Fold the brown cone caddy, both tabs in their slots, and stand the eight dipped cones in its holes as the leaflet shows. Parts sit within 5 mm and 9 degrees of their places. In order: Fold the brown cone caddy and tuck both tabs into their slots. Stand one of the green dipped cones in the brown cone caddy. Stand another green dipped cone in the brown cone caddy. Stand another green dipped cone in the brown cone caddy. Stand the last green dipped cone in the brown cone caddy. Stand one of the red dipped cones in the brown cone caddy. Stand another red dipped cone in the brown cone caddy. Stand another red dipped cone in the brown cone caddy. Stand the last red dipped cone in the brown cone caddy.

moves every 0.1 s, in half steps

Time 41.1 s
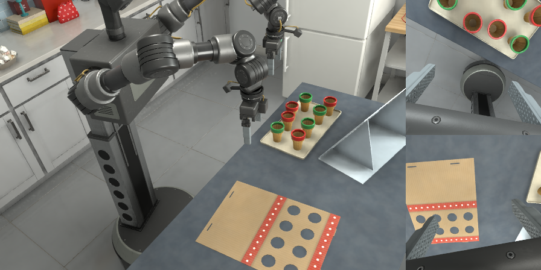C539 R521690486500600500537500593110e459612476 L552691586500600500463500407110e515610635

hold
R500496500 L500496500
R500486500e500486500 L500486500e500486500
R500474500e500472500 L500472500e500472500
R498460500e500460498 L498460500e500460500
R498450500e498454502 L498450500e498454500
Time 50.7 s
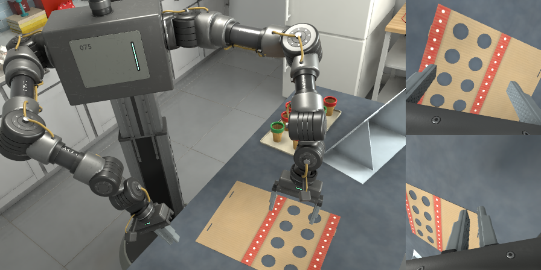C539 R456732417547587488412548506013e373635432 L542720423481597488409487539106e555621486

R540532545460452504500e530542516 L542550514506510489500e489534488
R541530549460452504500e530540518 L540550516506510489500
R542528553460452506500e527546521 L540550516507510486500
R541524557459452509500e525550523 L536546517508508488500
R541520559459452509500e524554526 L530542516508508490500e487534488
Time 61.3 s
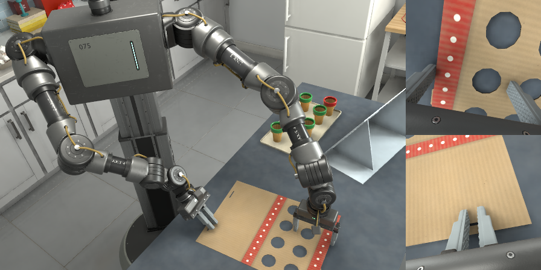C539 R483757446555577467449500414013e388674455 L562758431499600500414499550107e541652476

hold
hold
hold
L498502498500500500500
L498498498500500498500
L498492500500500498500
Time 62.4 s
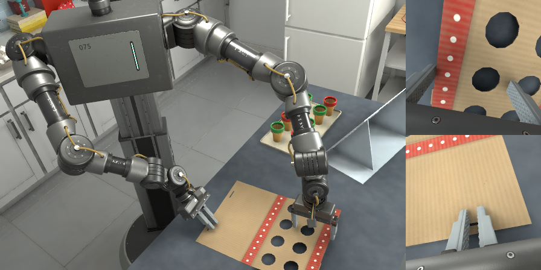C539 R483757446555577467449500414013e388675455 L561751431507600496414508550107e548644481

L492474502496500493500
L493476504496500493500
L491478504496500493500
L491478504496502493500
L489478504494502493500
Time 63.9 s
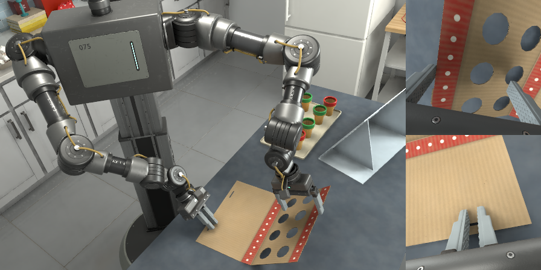C539 R483757446555577467449500414013e388675455 L552731436531593482419536547107e558631491

L487496505
L492500502500502500500
hold
hold
hold
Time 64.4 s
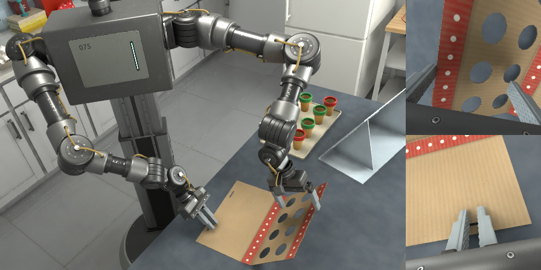C539 R483757446555577467449500414013e388675455 L551729437534592480421539546107e558630491

L507516494504500507500
L516526488506500511500
L529544482512500516500
L538558478515500521500
L540568475516500527500
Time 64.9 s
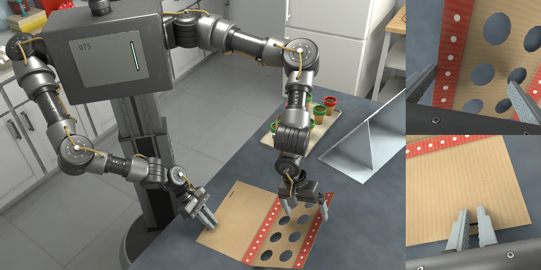C539 R483757446555577467449500414013e388675455 L556736434525596486417528548107e557633489

L540574477516500529500
L534570478516500529500
L531560481516500527500
L523542485513500522500
L514526489507500515500
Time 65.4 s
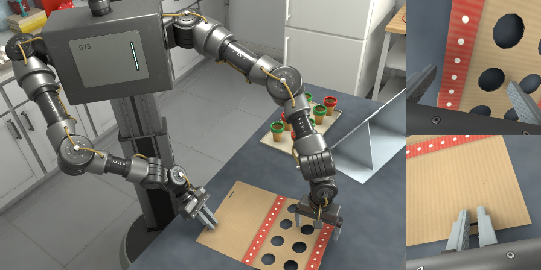C539 R483757446555577468449500414013e388675455 L564752430500600500414499551106e545646477

L509514494504500507500
hold
hold
hold
L503504495
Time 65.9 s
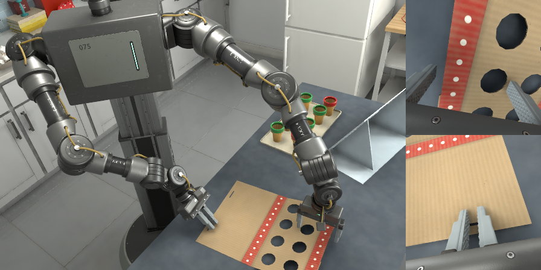C539 R483757446555577467449500414013e388675455 L564752430498600501414497551106e541649475

hold
hold
L500512498
L496516501
L489516504502500502500
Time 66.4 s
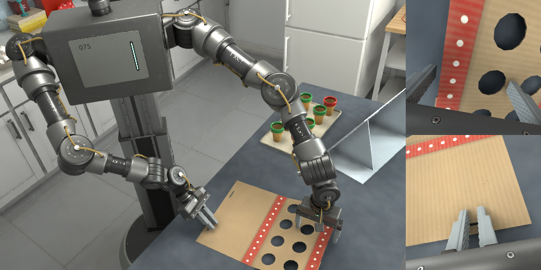C539 R483757446555577467449500414013e388675455 L563754430498600501414497551106e541649475

L487512505
L487512505497500496500
L491512504494500491500
L489512506491500486500
L485518507493500485500
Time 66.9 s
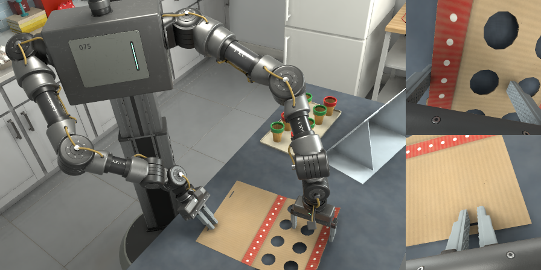C539 R483757446555577467449500414013e388675455 L561754431503600498414504550107e546647480

L484516510494500489500
L481512508
L480504510503500504500
L478498511506500511500
L476496511509500512500
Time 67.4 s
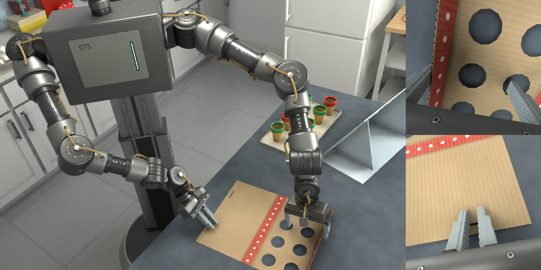C539 R483757446555577468449500414013e388675455 L557754434506600496414507550107e550646483

L476498511509500512500
L478508511506500509500
L479516508
L478522511e498504500
L480520510503502505500
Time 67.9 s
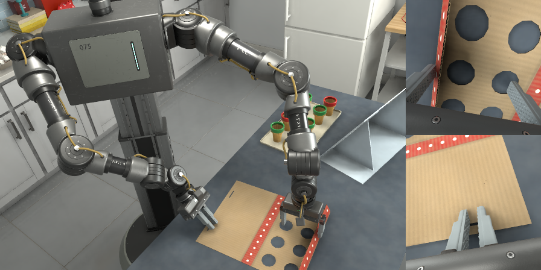C539 R483757446555577468449500414013e388674455 L553755436502600499413503550108e550646484

L487508505
L494498499504502507500
L507492492506500509500
L518494488509500512500
L522504487509500514500
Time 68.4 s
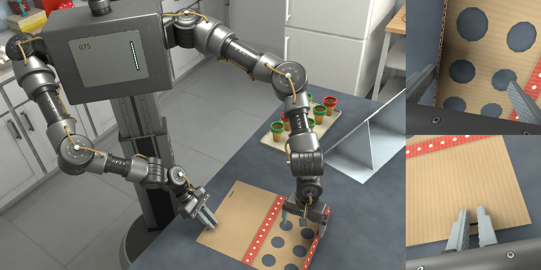C539 R483757446555577468449500414013e388674455 L554753435496600502414496550106e548646481

L520516488510500516500
L518520490507500513500
L514518489504500509500
hold
hold
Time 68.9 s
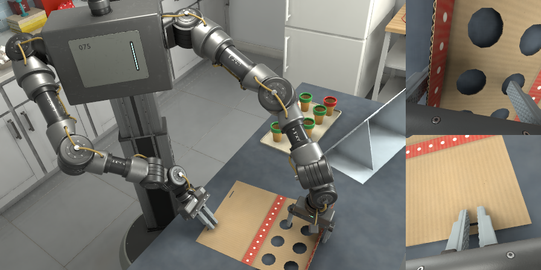C539 R483757446555577468449500414013e388674455 L556756434488599506415486550106e539652474

hold
hold
L500506500
L495504503
L489504506
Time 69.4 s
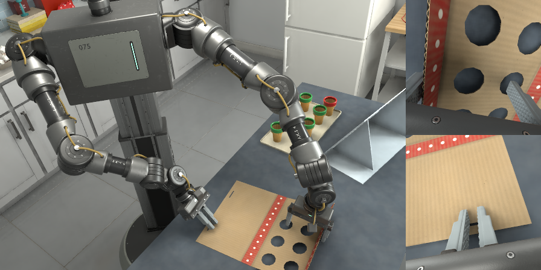C539 R483757446555577468449500414013e388674455 L556756434488599506414487550106e541651475

L487500507
L491494506
L495484503
L495472503500500500500
L491460504500500498500
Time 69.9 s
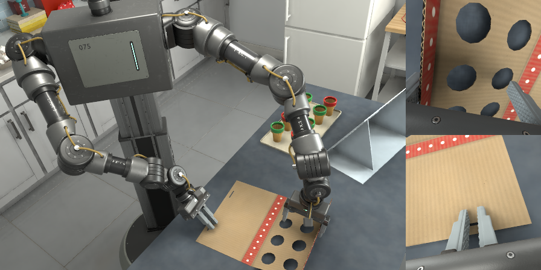C539 R483757446555577468449500414013e388674455 L553751436489599506414488550107e546646479

L483450508499500496500
L478444511497500495500
L474444514497500495500
L471448516497500495500
L465452518497500495500e525460530
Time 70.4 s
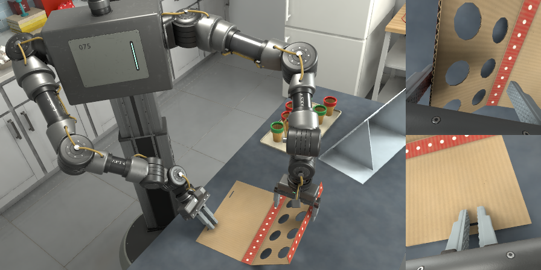C539 R483757446555577468449500414013e388674455 L546736440496600502414495550106e556636488

L463454520496500493500e522468528
L459458521496500493500e518474525
L455464522496500493500e512480518
L450472525497500495500
L448480527
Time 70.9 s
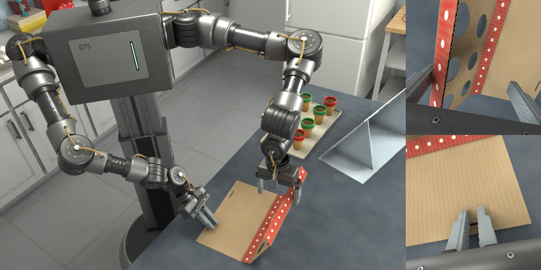C539 R483757446555577468449500414013e388675455 L534726447503600498413504550106e560629494

L450488527
L454494524503500505500
L465500518504500507500
L478502511
L491504504503500504500
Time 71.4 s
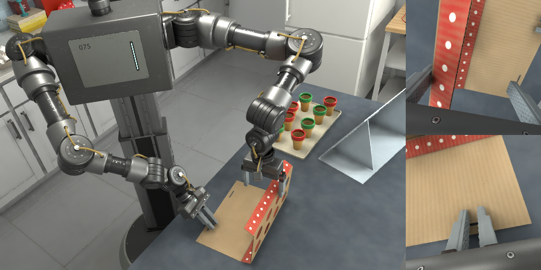C539 R483757446555577468449500414013e388675455 L525723453501600499413501550106e560629494

hold
hold
hold
hold
L516506490500500502460
L529508484500500500460
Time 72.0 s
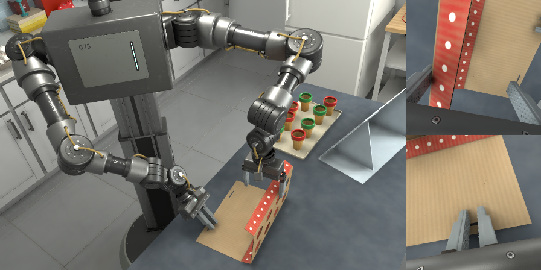C539 R483757446555577468449500414013e388675455 L526724452500600499413500550104e560629494

L533508483500500500460
L528506486502500502460
L516504490503500505471
L505500495506500511500
L498498498510500518500
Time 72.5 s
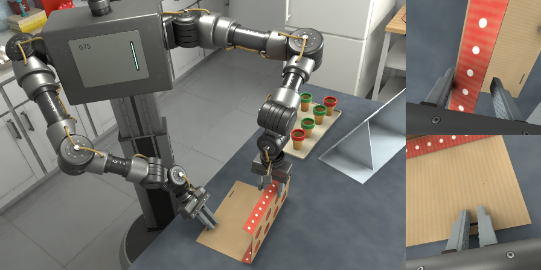C539 R483757446555577468449500414013e388675455 L530724450497600502414496550053e561629495

L493494504515500523500
L474492514516500525500
L456492524513500522500
L447498528e501502504
L445504530500500502500e500502500
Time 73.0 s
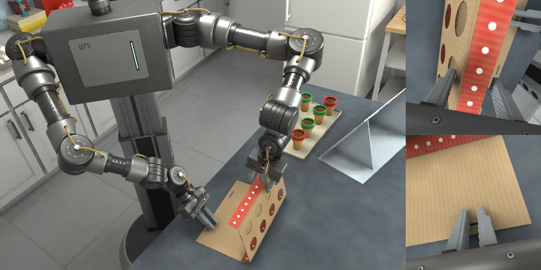C539 R483757446555577468449500414013e388674455 L521722455480597512416477549053e561629496

L447514528496500493500e497504495
L448522527493500487500
L450526525491500486500
L450530527491500486500
L454532524494498489500
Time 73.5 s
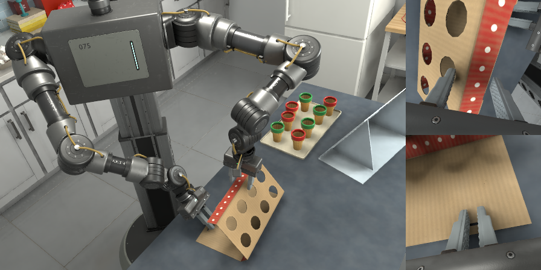C539 R483757446555577468449500414013e388674455 L506727464492600504414491550053e558633492

L459534521496500493500
L470528514499500496500
L483520508
L493512504
hold
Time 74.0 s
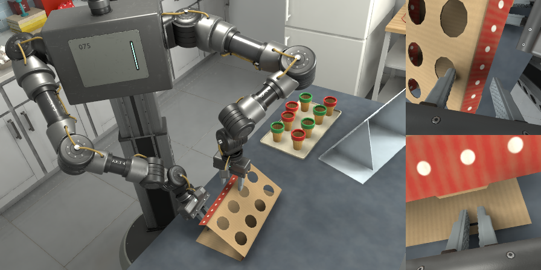C539 R483757446555577468449500414013e388674455 L500732467495600503413494550053e555638487

hold
hold
L504508497
L504514497
hold
hold
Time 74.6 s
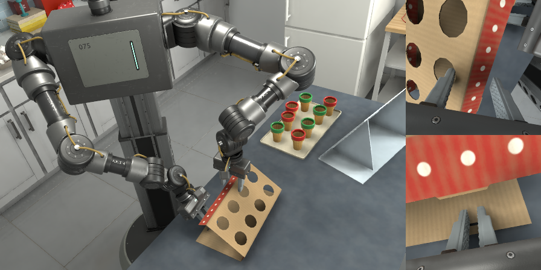C539 R483757446555577468449500414013e388674455 L500734467494600503414494550053e554639487

hold
L518504488500500502462
L531506481
L527506482
L514504491
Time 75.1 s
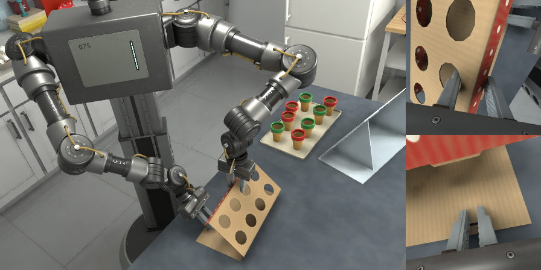C539 R483757446555577468449500414013e388674455 L504734465494600503414493550026e556638489

hold
hold
hold
L496506501500500498492
L491512504500500498492
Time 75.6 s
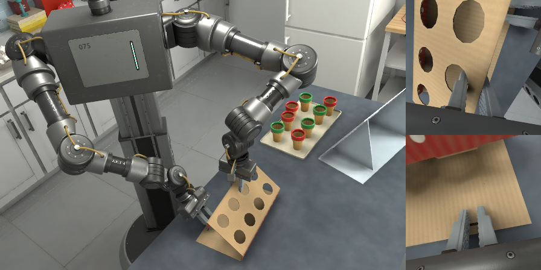C539 R483757446555577468449500414013e388674455 L504734465494600503414493550017e556638489

L485514505500500498492
L485514507
L485514507
L485516507501500504500
L489516504
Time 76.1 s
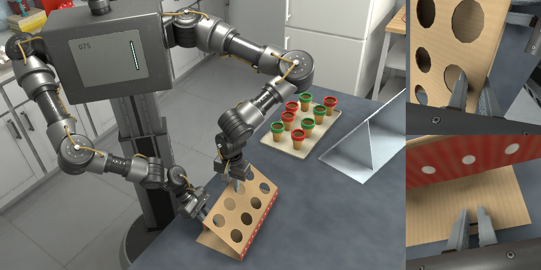C539 R483757446555577468449500414013e388674455 L501737467498600501414498550017e553641486

R498530500 L492516502503498504500
R498518500 L496516501503498504500e497504496
R492504502 L496520501
R470488514 L492526502500500502500
R443474530 L487532505500498500500
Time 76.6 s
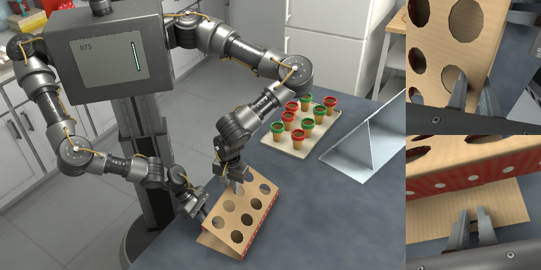C539 R481756447553579468449500414013e386674453 L500740468499600501414499550018e551643484

R429460541 L483540508500498500500
R419454544 L481546508500498500500
R425446540 L487548507500498500500
R433438539 L493548504500500500500
R440436535 L496538503500500500500
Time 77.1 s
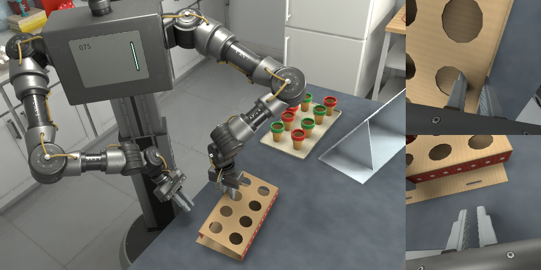C539 R464745457553579469449500414013e369672445 L497749469503600498414503550019e547651482

R443440532 L496528503500500500500
R456452524 L496516503
R472468514
R487484507
hold
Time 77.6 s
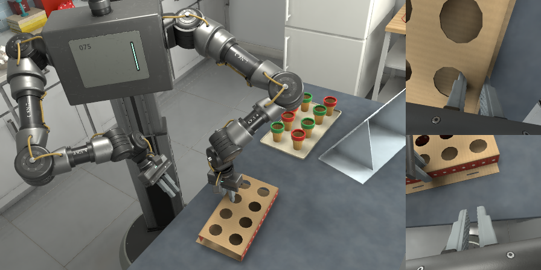C539 R452733463553579469449500414013e363671443 L496753469505600497414506550019e546653482

hold
hold
hold
L496508503504500509500
L495512503507500513500
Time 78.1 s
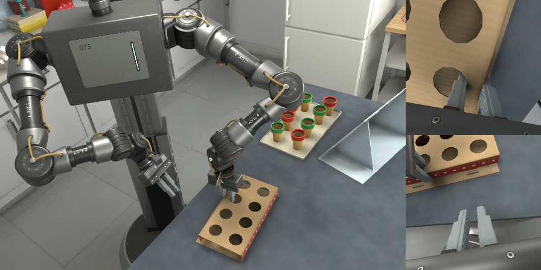C539 R452733463553579469449500414013e363671443 L496753469503600498414503550019e546653482

L493512504509500514500
L493510504507498515500
hold
hold
L498504500
hold
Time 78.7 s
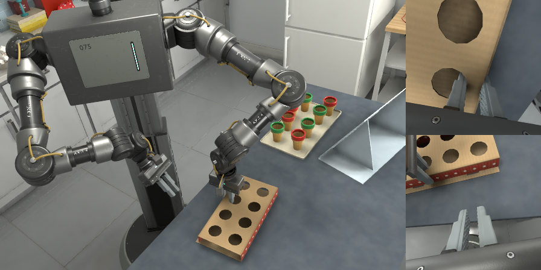C539 R452733463553579469449500414013e363671443 L495755470497600501413497550019e548653485

hold
L498504500503500505500
L498504502504500507500
L498508502
L498512502
L498512502
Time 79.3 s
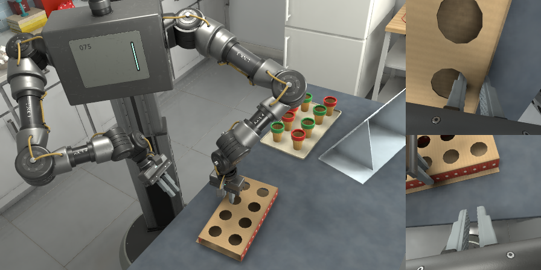C539 R452733463553579469449500414013e363671443 L495755470496600502414495550019e548654485

L498512500
hold
hold
hold
L500512500500500498514e494502493
L502508500496500493500
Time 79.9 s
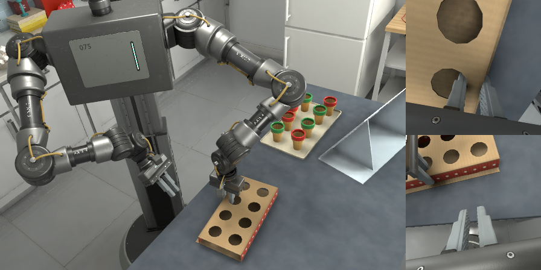C539 R452733463553579469449500414013e363671443 L495755470496600502414496550019e548653485

L502500500496500493500
L502484500
L502458500
L500434500
L498426502
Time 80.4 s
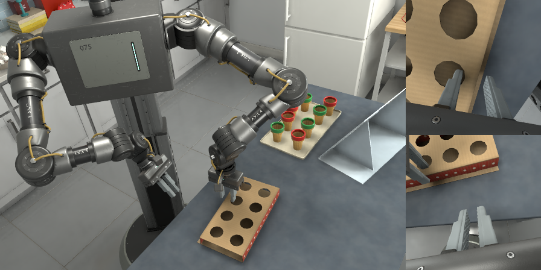C539 R453733463553579469449500414013e363671443 L496748470499600500413499550033e548649483

L498426500
L500444500
L500466500
L500484500
L500494500
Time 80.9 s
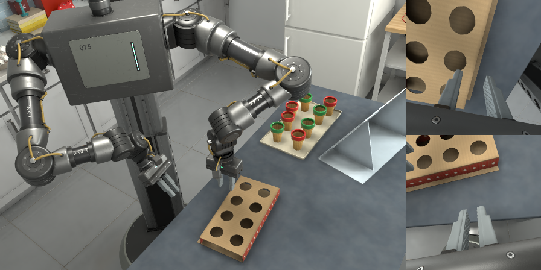C539 R453733463553579469449500414013e363671443 L496736470499600500413499550033e550642482

hold
hold
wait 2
L498498500
L495496503
hold
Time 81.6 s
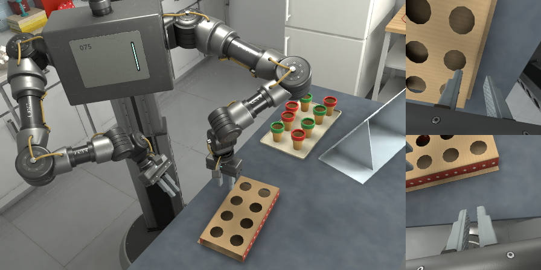C539 R453733463553579469449500414013e363671443 L495735470499600500413499550033e550642482

hold
hold
L502496510503498504535e508490507
L503492522508494509500
L508482539516490517500
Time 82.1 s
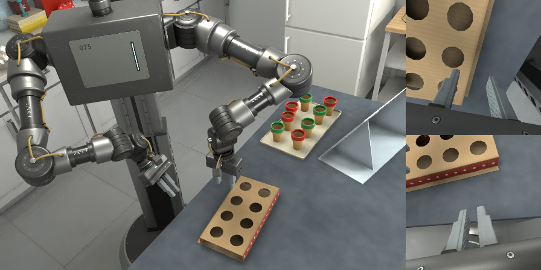C539 R452733463553579469449500414013e363671443 L495734472497600503413496548049e551640483

L514470558524486526500
L530454575527480533500
L542444585526474535500
L560442592523472532500
L573446593518470525500
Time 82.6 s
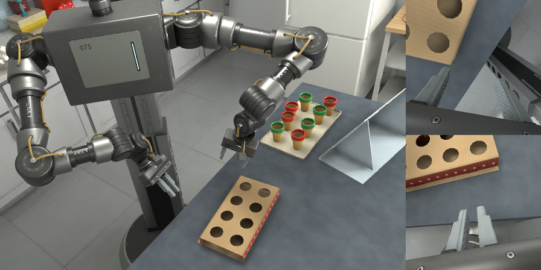C539 R453733463553579469449500414013e363671443 L504723490469593520411465528068e567632512

R498500500 L581462593513468514500
L587480594511466504500
L590504598509468492500
L590522600509468484500
L587534602511470475500
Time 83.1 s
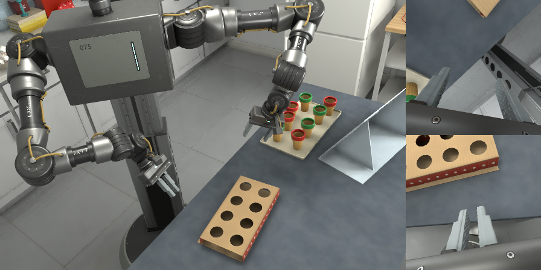C539 R452733463553579469449500414013e363671443 L527720515463591518407463498068e571624551

L581540604512474471500e485488577
L573544605514478468500
L568544608516482468500
L556538601516486470500
L545530587513490475500
